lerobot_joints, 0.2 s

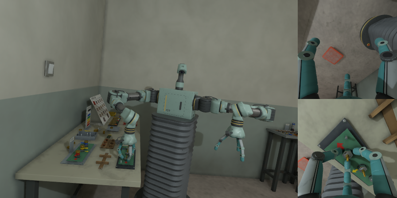R joints 88 26 -105 91 -118 89 -9, 521 -116 33, 0 0 -100, -66 -75 0, 34, tips 0 -24 147, 22 13 147, -21 13 147. L joints 74 90 -69 131 -125 114 -82, 301 423 150, 0 0 -100, 7 -100 0, 142, tips 0 82 147, 71 -41 147, -71 -41 147. Torso joints 341. Base. Camera 1314 357 488, -90 -43 -11, -44 89 11
{"right_j1.pos": 88.2, "right_j2.pos": 25.7, "right_j3.pos": -105.0, "right_j4.pos": 91.1, "right_j5.pos": -118.0, "right_j6.pos": 88.5, "right_j7.pos": -8.9, "right_grip.pos": 24, "right_thumb_x.pos": 0.0, "right_thumb_y.pos": -24.5, "right_thumb_z.pos": 146.7, "right_index_x.pos": 21.7, "right_index_y.pos": 12.6, "right_index_z.pos": 146.6, "right_middle_x.pos": -21.4, "right_middle_y.pos": 12.8, "right_middle_z.pos": 146.7, "left_j1.pos": 74.3, "left_j2.pos": 90.2, "left_j3.pos": -69.3, "left_j4.pos": 131.4, "left_j5.pos": -124.6, "left_j6.pos": 114.5, "left_j7.pos": -82.4, "left_grip.pos": 100, "left_thumb_x.pos": 0.0, "left_thumb_y.pos": 82.0, "left_thumb_z.pos": 146.6, "left_index_x.pos": 71.1, "left_index_y.pos": -41.1, "left_index_z.pos": 146.5, "left_middle_x.pos": -71.1, "left_middle_y.pos": -41.0, "left_middle_z.pos": 146.5, "t1.pos": 341.4, "forward.pos": 0.0, "left.pos": 0.0, "turn_left.pos": 0.0}

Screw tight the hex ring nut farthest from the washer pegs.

{"right_j1.pos": 91.0, "right_j2.pos": 24.8, "right_j3.pos": -109.3, "right_j4.pos": 91.1, "right_j5.pos": -114.1, "right_j6.pos": 84.5, "right_j7.pos": -43.2, "right_grip.pos": 24, "right_thumb_x.pos": 0.0, "right_thumb_y.pos": -24.0, "right_thumb_z.pos": 146.5, "right_index_x.pos": 21.7, "right_index_y.pos": 12.7, "right_index_z.pos": 146.6, "right_middle_x.pos": -21.8, "right_middle_y.pos": 12.9, "right_middle_z.pos": 146.8, "left_j1.pos": 74.3, "left_j2.pos": 90.2, "left_j3.pos": -69.3, "left_j4.pos": 131.4, "left_j5.pos": -124.6, "left_j6.pos": 114.5, "left_j7.pos": -82.5, "left_grip.pos": 100, "left_thumb_x.pos": 0.0, "left_thumb_y.pos": 82.0, "left_thumb_z.pos": 146.6, "left_index_x.pos": 71.1, "left_index_y.pos": -41.1, "left_index_z.pos": 146.5, "left_middle_x.pos": -71.1, "left_middle_y.pos": -41.1, "left_middle_z.pos": 146.5, "t1.pos": 341.4, "forward.pos": 0.0, "left.pos": 0.0, "turn_left.pos": 0.0}
